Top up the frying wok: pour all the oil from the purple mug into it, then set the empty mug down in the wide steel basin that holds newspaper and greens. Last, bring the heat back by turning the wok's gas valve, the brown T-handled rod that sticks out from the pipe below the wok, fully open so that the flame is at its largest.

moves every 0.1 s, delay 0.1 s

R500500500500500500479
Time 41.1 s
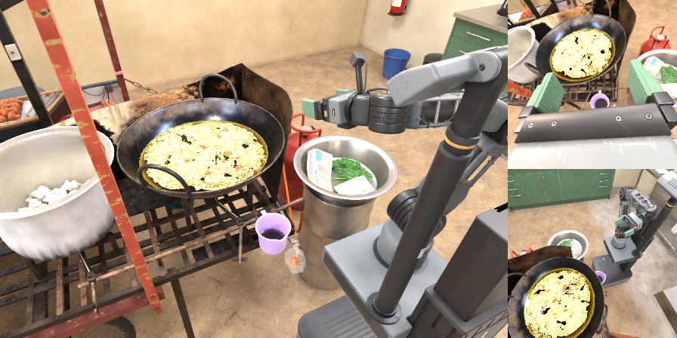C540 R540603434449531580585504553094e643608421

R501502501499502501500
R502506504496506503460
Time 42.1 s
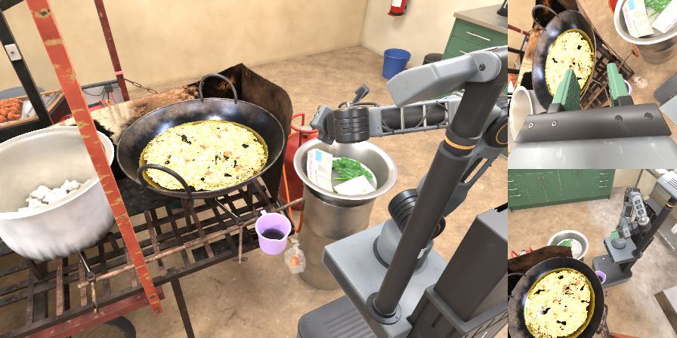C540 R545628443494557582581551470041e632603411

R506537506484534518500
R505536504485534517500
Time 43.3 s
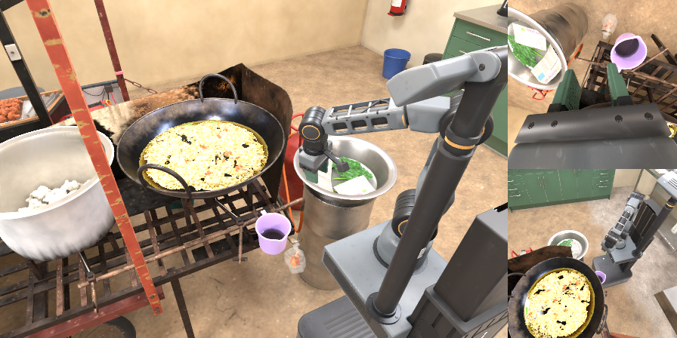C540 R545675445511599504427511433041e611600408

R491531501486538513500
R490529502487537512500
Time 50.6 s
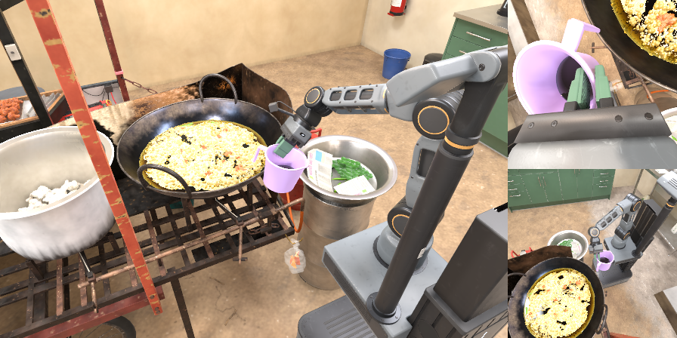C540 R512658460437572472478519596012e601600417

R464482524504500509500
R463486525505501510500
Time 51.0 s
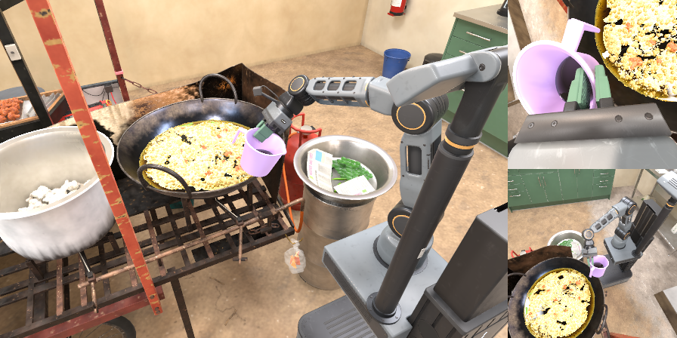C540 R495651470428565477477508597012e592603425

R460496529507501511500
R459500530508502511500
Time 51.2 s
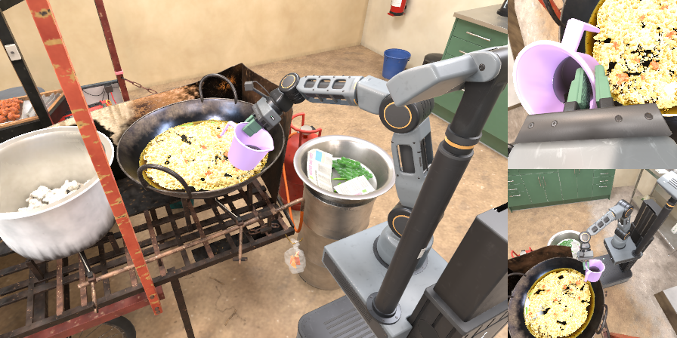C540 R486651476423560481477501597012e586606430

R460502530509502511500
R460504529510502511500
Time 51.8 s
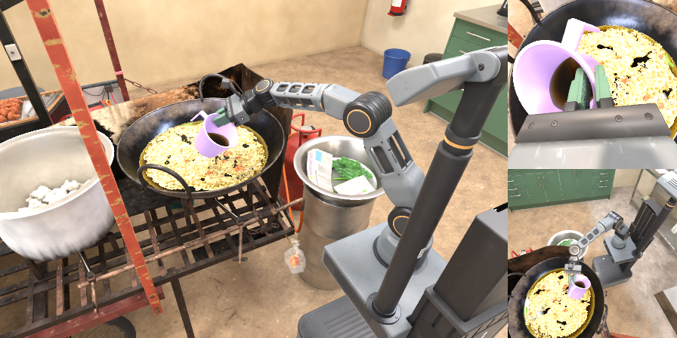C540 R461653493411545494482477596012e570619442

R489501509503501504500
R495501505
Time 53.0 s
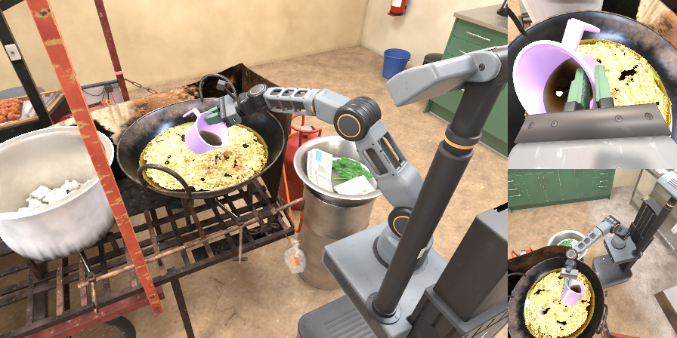C540 R456654497406534498486468594012e566623445

R491500505506500511500
R494500503506501511500
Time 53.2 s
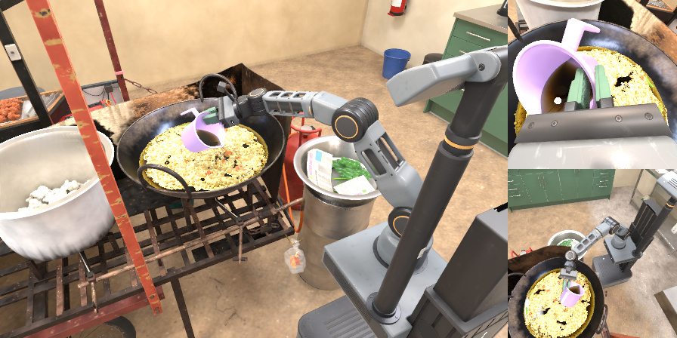C540 R453654498403526499489463592012e565624446

R498500502505501510500
R500499501504500509500
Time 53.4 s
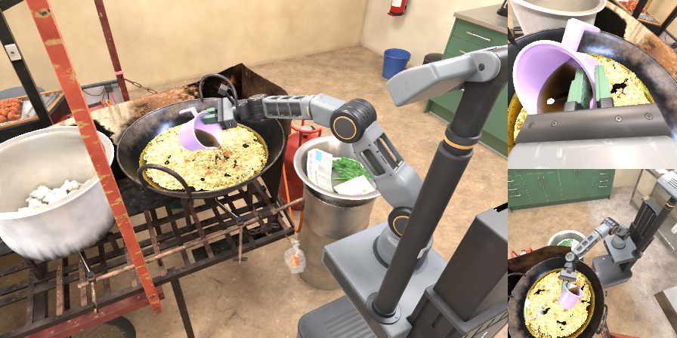C540 R453654499402518501493458591012e565625446

R501498500504500509500
R502498499504500509500
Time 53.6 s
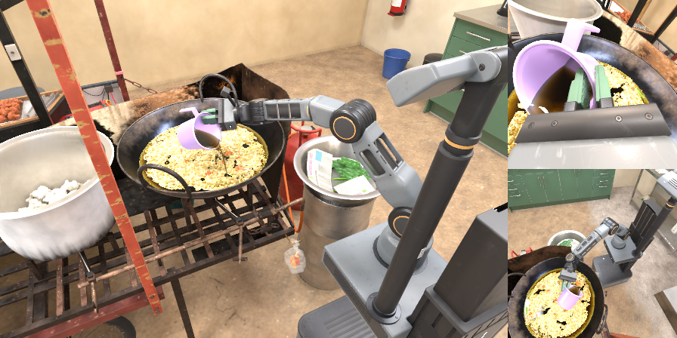C540 R453654499401512502496455589012e564625446

R503496498505500509500
R505496498505500508500
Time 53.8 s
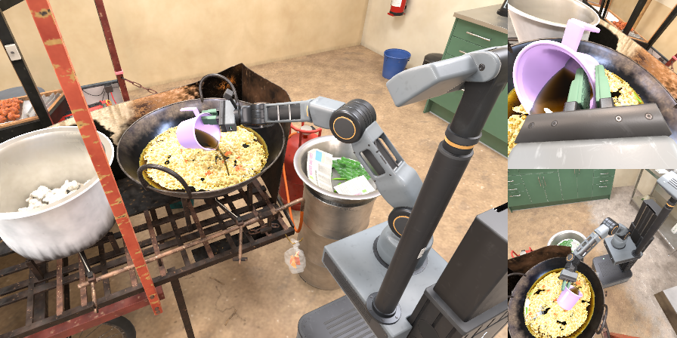C540 R453653498400505502499452587012e565625446

R506494497504499508500
R506493497504499509500
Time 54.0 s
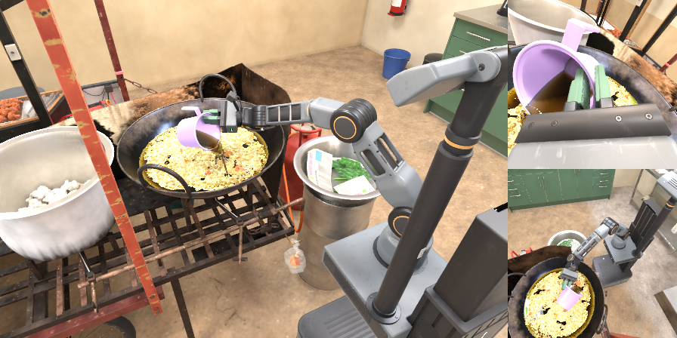C540 R455652498400498501502449586012e565624446

R507492497504500509500
R508491496505500509500
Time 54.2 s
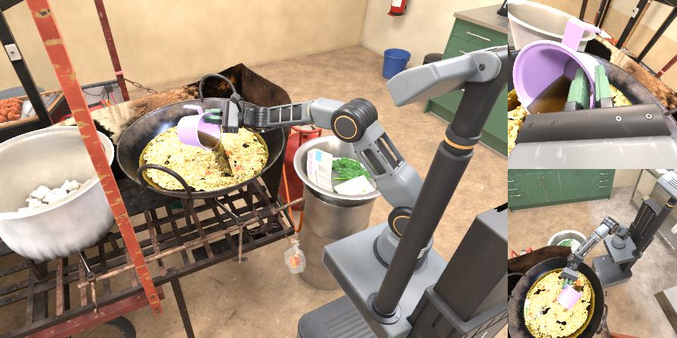C540 R456650497400491501506446584012e566624446

R508489495505500509500
R509488495504500509500
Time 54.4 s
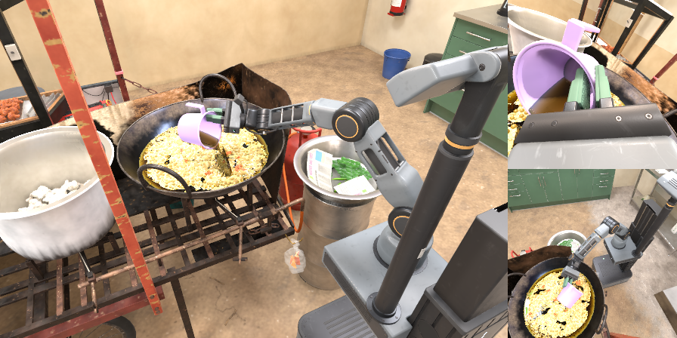C540 R458648496401485501509444582012e566623446

R510486495504500509500
R510484495505500509500
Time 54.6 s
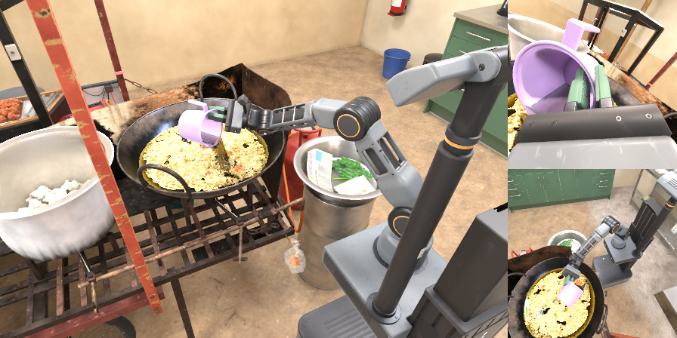C540 R460645495402478500513442580012e567622445

R511482494506500510500
R512480493506500511500
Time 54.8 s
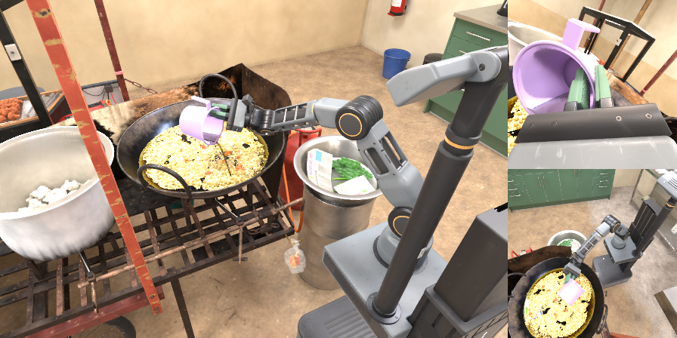C540 R463641494404470499518440578011e568621444

R512479494506500512500
R511480494506500511500
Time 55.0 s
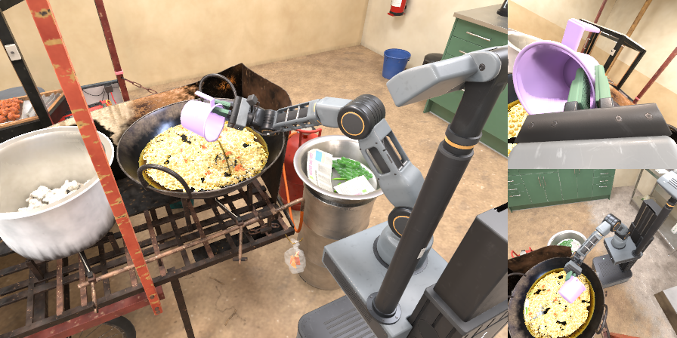C540 R465636492408462498524438575011e569620444

R509484495505500509500
R506489497503500506500
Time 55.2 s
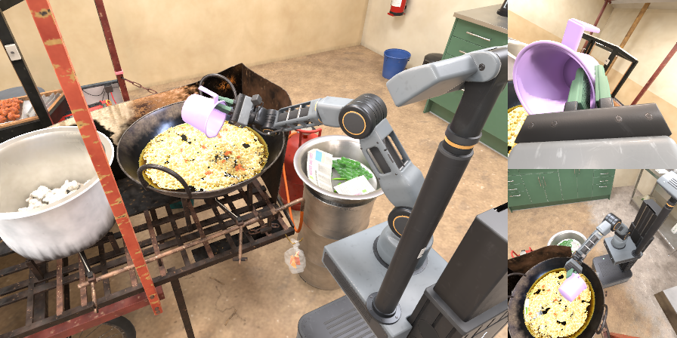C540 R468633491411456496528437572011e570619443

R503494498502500504500
R501497499
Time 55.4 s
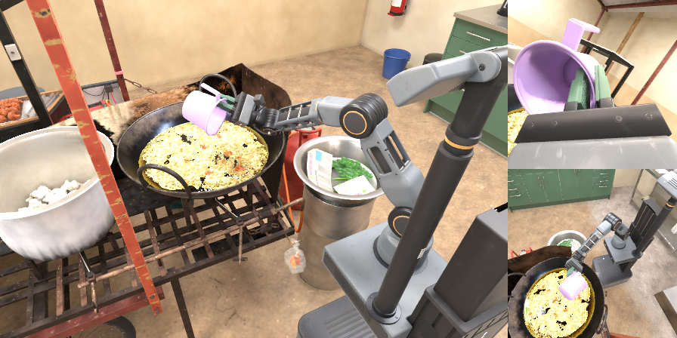C540 R468631491412453495530437571011e570619443

R500499500
hold
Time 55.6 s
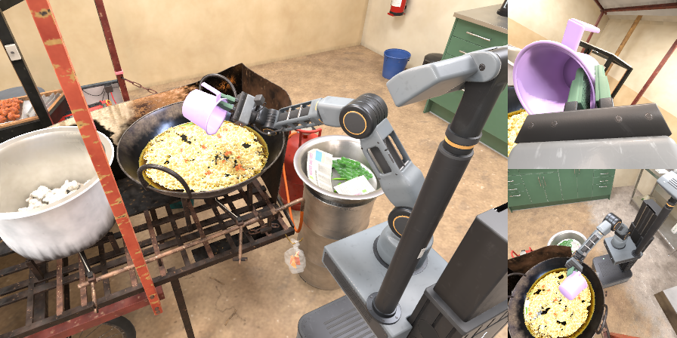C540 R468631491412453495530437571011e570619443

hold
hold
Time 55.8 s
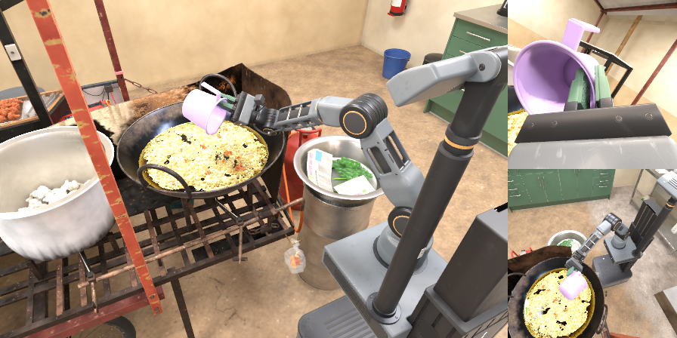C540 R468631491412453495530437571011e570619443

R503501499498500498500
R508502497494500495500
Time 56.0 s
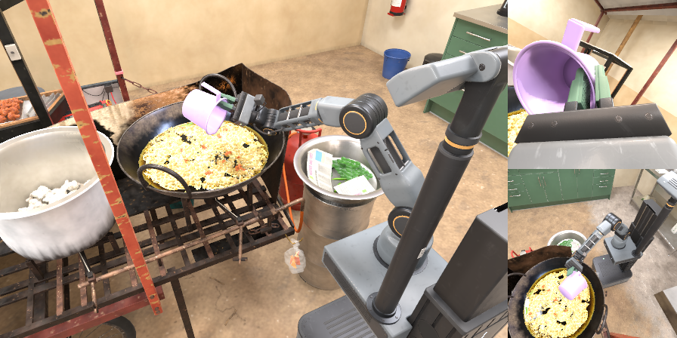C540 R469631490411454496529437572011e570619443

R515503495490500490500
R522506493486499485500
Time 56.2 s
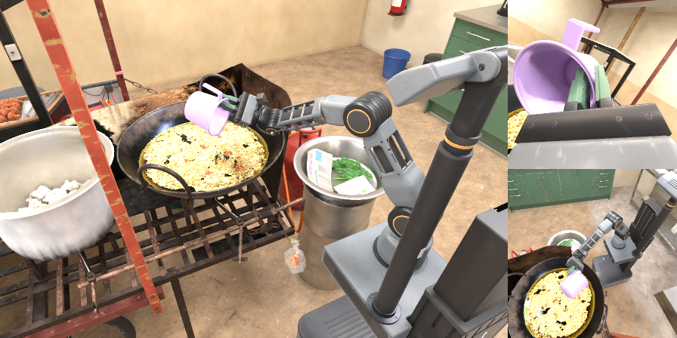C540 R472632490408460499525441577011e574615440

R531509493482499481500
R539511494480499479500
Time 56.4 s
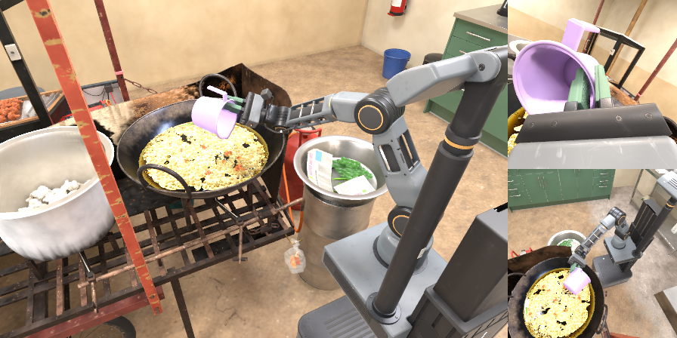C540 R478634488403474503516448584011e581609435

R545512495479499478500
R548514497479500478500
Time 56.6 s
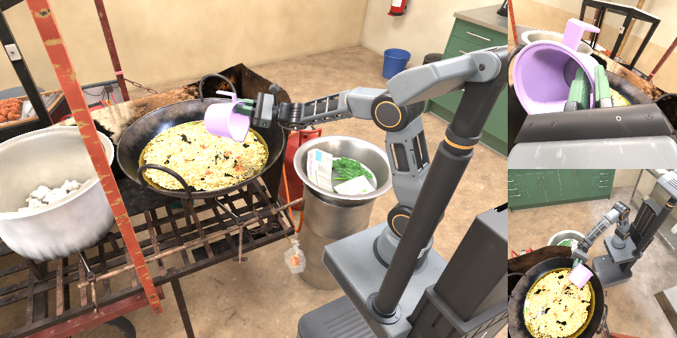C540 R488637487400491505508460591011e590605430

R551515499480501478500
R553516500481501479500
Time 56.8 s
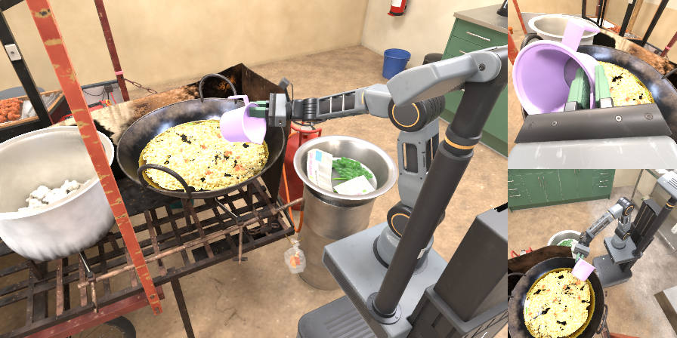C540 R500641487401509506503474596011e597602424

R554518501481502480500
R555521502481504479500
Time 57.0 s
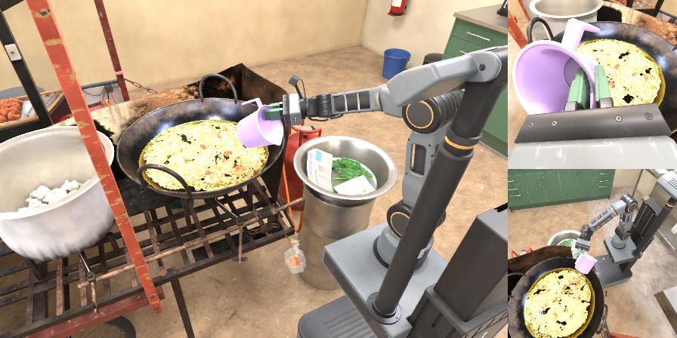C540 R512645487403525505502487599011e602600419

R555524502483505479500
R553527504484505480500
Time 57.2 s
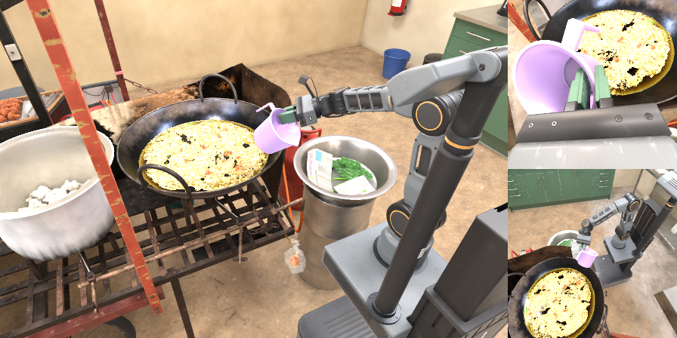C540 R524650488409541505505499600011e606600415

R551530507486506481500
R550532509487507481500
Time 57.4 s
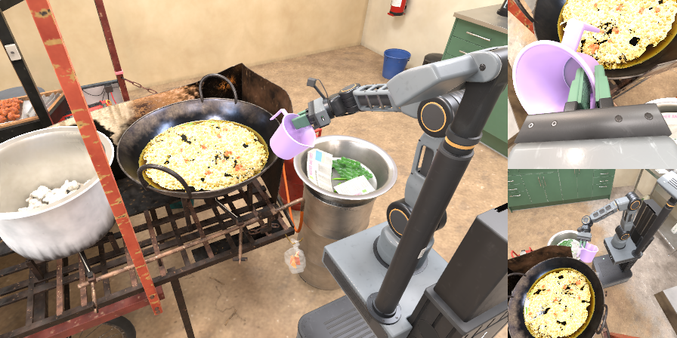C540 R535657489416554504510509599011e607600414

R549534512488508483500
R547536516489509485500
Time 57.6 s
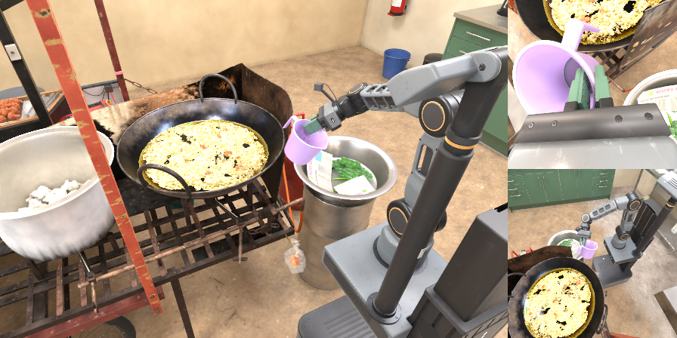C540 R546664492424565504518516597011e607600416

R544537521491511488500
R541538526493513490500
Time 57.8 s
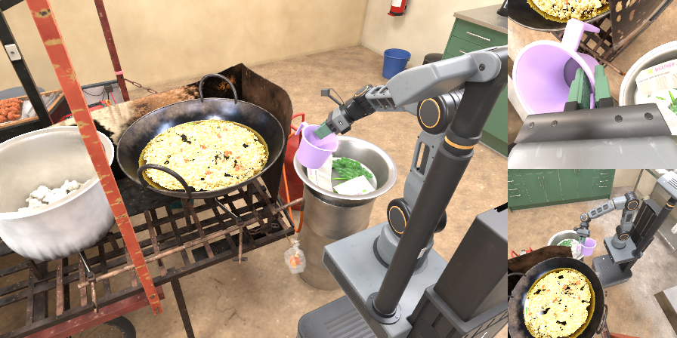C540 R556672496431572505528520594011e607600419

R538538530494514492500
R536538533496515493500
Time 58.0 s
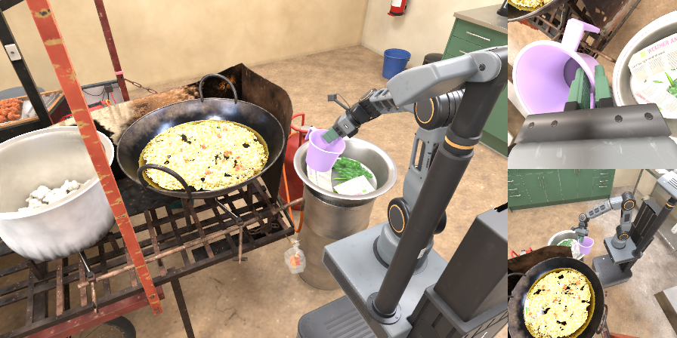C540 R565680503436577509539522589011e607601426

R535538536498517494500
R534538537498518496500
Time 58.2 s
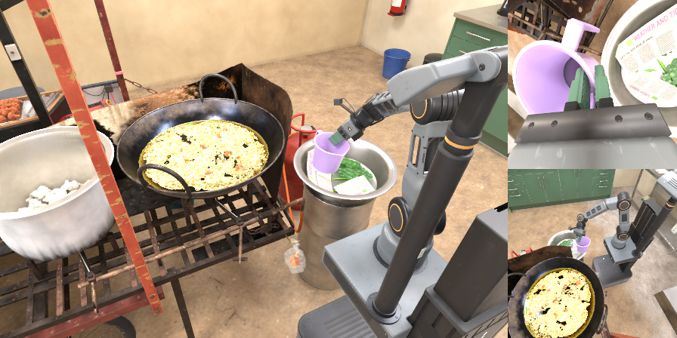C540 R572688510442580515551522583011e607603433

R534538538498517496500
R534538537499517496500
